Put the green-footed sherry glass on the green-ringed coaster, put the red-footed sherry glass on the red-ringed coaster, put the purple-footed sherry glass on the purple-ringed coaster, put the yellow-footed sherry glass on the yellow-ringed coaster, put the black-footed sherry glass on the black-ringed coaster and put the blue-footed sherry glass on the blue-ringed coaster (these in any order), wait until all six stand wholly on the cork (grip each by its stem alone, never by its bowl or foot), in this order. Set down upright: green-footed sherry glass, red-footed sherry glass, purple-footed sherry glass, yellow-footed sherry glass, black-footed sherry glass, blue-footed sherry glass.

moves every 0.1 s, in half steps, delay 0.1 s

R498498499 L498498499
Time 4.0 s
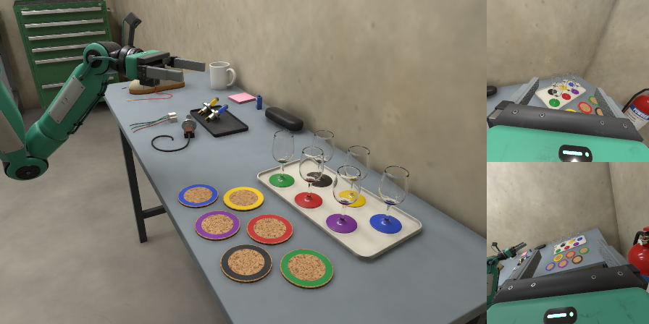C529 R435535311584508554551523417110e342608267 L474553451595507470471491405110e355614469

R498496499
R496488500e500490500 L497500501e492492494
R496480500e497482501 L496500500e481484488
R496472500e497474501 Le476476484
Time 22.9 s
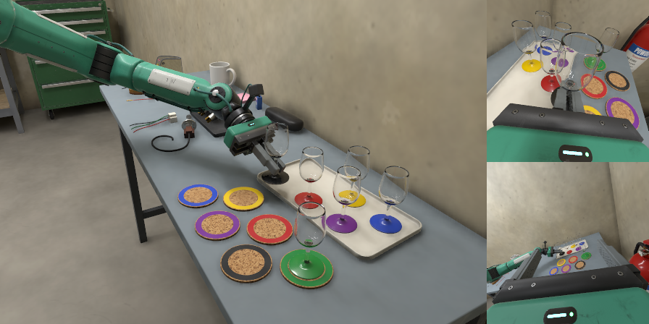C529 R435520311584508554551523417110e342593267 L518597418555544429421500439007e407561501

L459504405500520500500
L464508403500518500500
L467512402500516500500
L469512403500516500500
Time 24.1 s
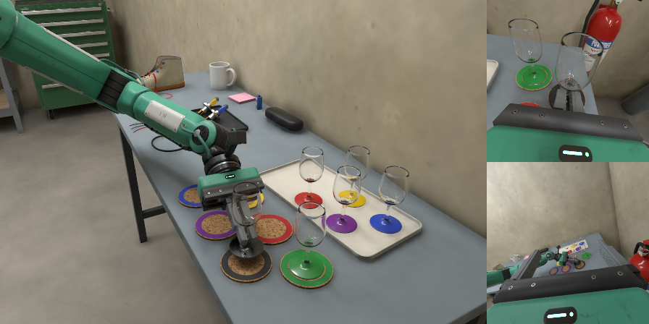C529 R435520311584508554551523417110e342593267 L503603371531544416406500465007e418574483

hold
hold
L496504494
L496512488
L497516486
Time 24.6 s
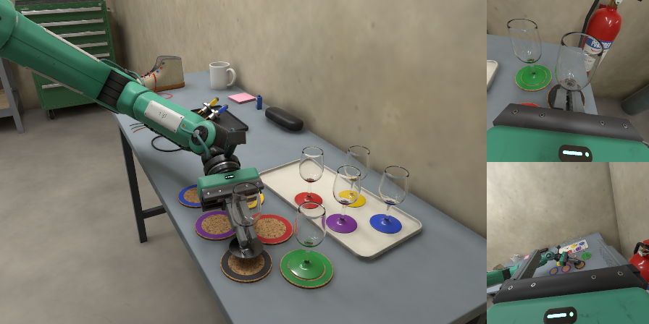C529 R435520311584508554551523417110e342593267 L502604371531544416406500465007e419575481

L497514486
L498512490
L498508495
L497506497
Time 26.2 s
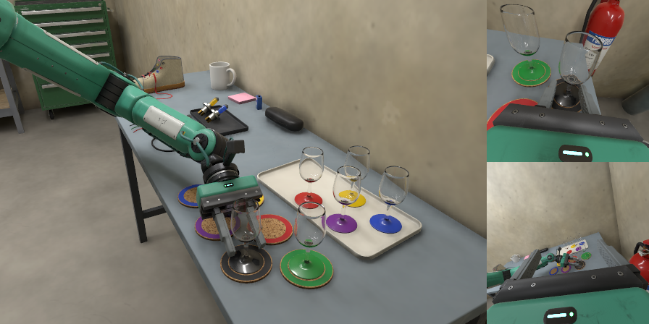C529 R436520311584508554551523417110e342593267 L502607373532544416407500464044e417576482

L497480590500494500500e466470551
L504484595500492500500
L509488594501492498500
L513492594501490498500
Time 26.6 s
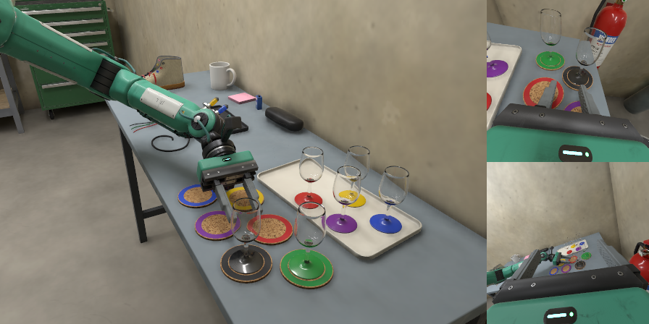C529 R435520311584508554551523417110e342593267 L502604392536544418408500460044e410569493

L520496593500488500500
L529500592500488500500
L535504588500488500500
L544506583500488500500
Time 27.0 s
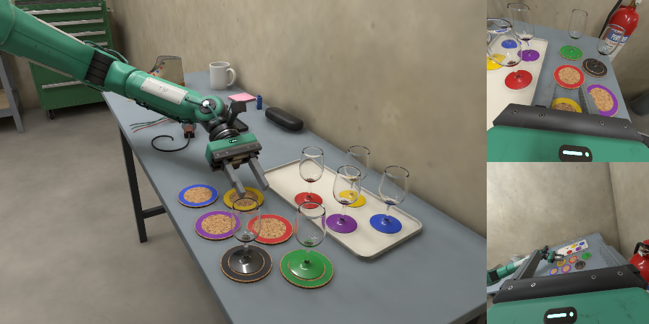C529 R435520311584508554551523417110e342593267 L508604414544544422412500452044e402565500

L553506576500488500500
L556506562500488500500
L555506544500490500500
L547506524501492498500
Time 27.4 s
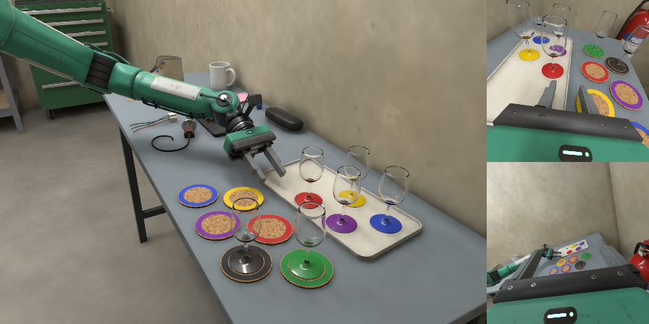C529 R435520311584508554551523417110e342593267 L520606428549544425416500445044e405567497

L536504506501494498500
L526504494
L521502487
L514502486
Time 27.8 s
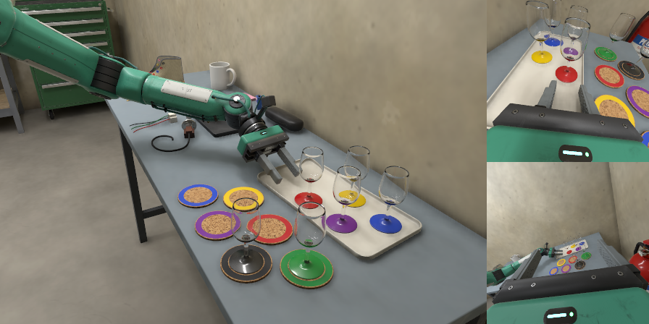C529 R435520311584508554551523417110e342593267 L526607428551544426418500443044e408569494

L509500489
L503500493
hold
hold
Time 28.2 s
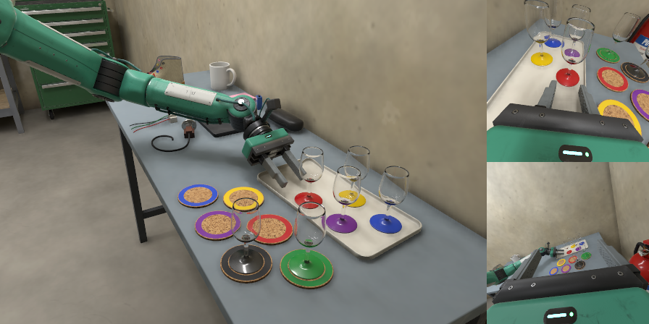C529 R435520311584508554551523417110e342593267 L528608426552544426418500443044e411570492

hold
L505496487500498500500
L515498474
L525500461
L530500454
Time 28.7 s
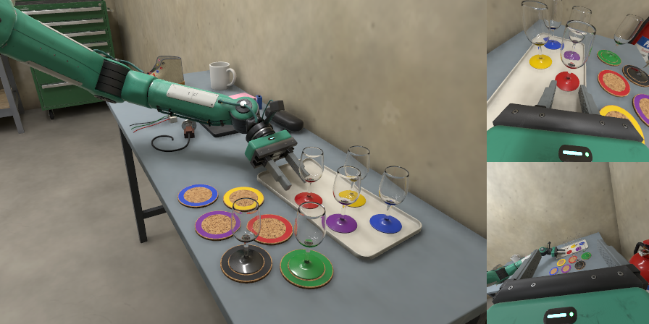C529 R435520311584508554551523417110e342593267 L532608422552544427418500442044e415571489

L527498457
L519496469
L510496480
L503498488
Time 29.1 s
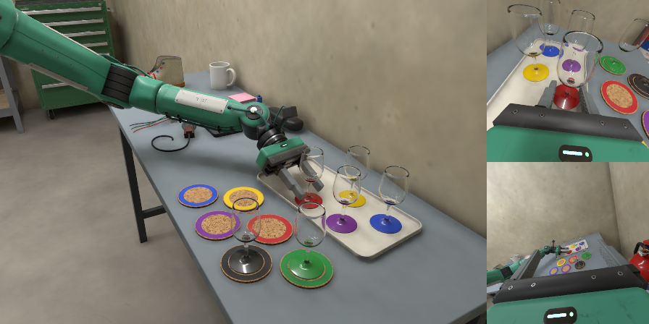C529 R436520311584508554551523417110e342593267 L537608415552544427418500442044e419572484

hold
hold
L498496499500500500460
L498496499500500500460
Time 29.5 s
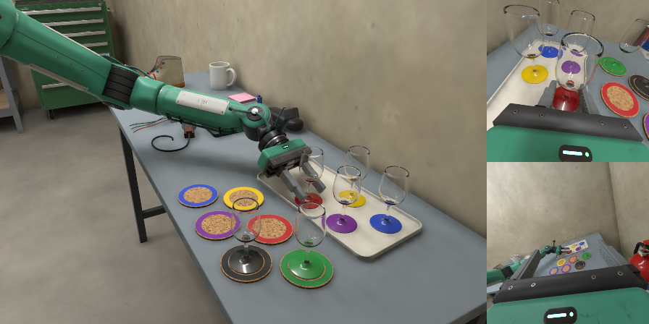C529 R435520311584508554551523417110e342593267 L537608414552544427418500442041e420572483

L498498499500500500460
hold
hold
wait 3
L496488498
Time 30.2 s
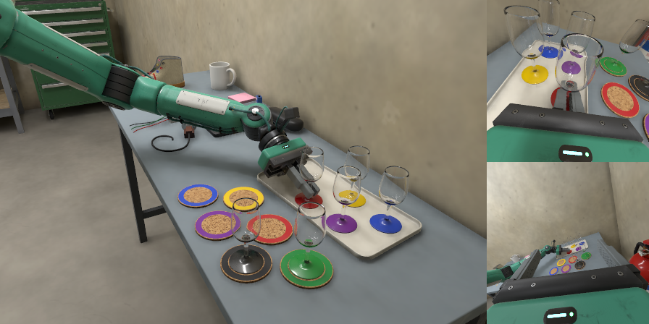C529 R435520311584508554551523417110e342593267 L537608414552544427419500442007e421572483

L494476498
L490466494
L483464489501502498500
L472466480501504498500
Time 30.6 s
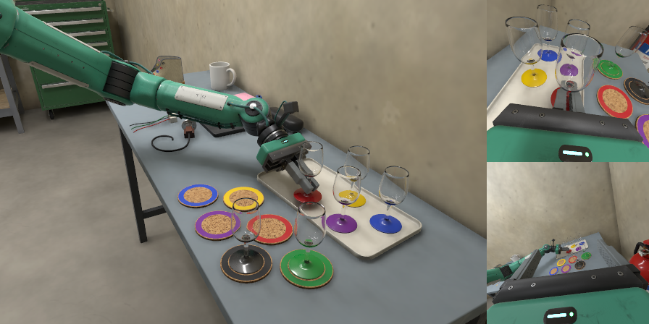C529 R436520311584508554551523417110e342593267 L536604413552544427418500442007e420570485

L461472469500508500500e493494512
L449484457500512500500
L439494449500514500500
L433504446500514500500
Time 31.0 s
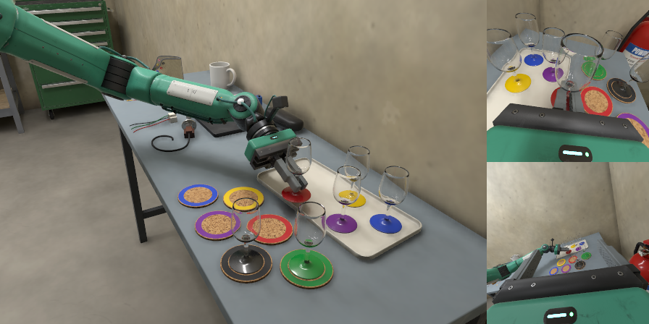C529 R435520311584508554551523417110e342593267 L527600406547544424415501447007e419568489

L437510448498514499500
L450512458498512499500
L463510469500508500500
L477504482500506500500
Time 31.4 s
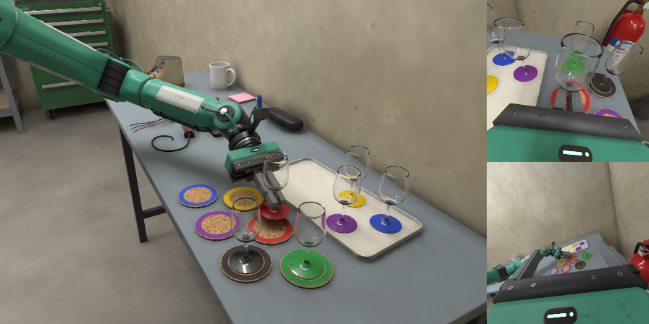C529 R435520311584508554551523417110e342593267 L515603395540544420410501456007e415569490

L488502493
L494498498
hold
hold
L497504492
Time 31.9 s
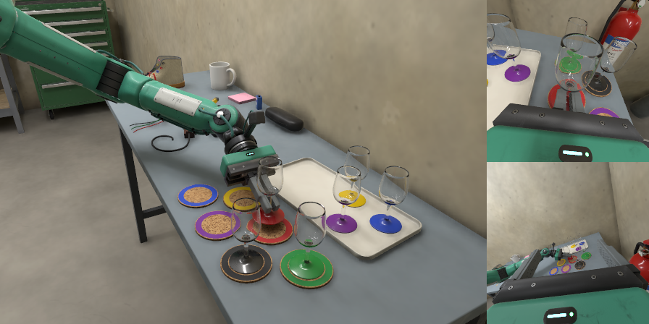C529 R435520311584508554551523417110e342593267 L514603394539544419410501457007e415570489

L497510486
L498514484
L499512487
L498510490
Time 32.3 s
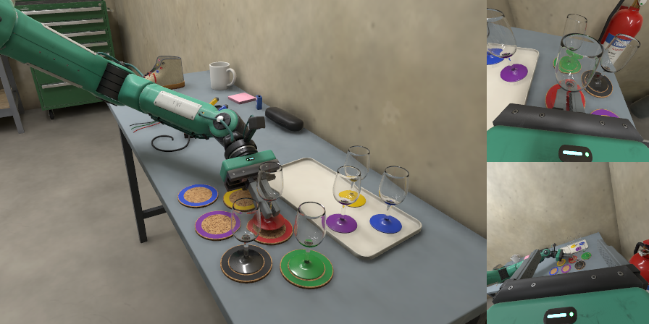C529 R435520311584508554551523417110e342593267 L514606391539544419410501457007e416572487

L498506495
L499504497
L499502497
L496500498
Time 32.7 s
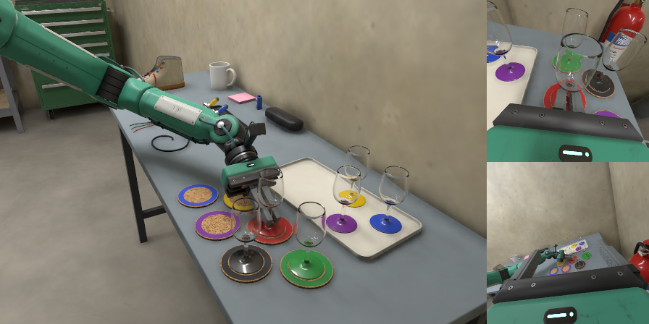C529 R435520311584508554551523417110e342593267 L514608390539544419410501457007e416573486

hold
hold
hold
L498500499500500500537
hold
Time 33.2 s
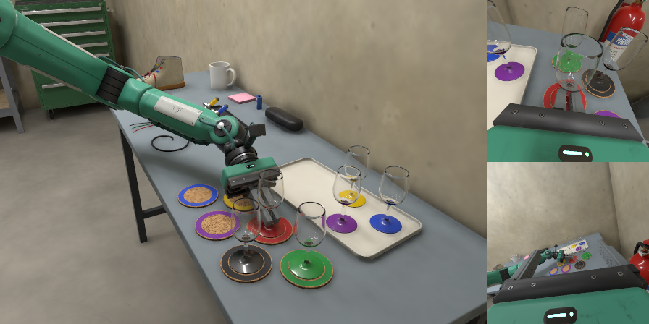C529 R435520311584508554551523417110e342593267 L514608390539544419410501457007e416573486

L498498499
hold
hold
hold
L496496505
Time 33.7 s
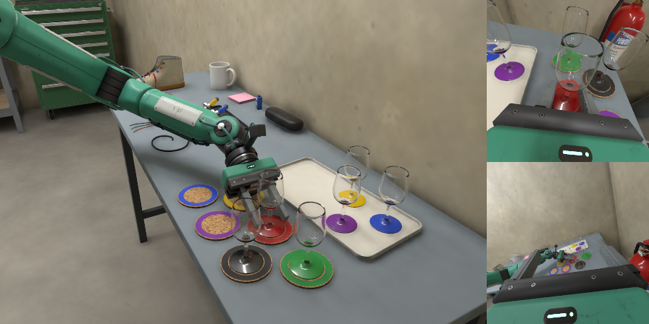C529 R435520311584508554551523417110e342593267 L514608390539544419410500457044e416573486

L493492512500498500500
L490488528500496500500
L491486548500492500500
L498484558500486500500
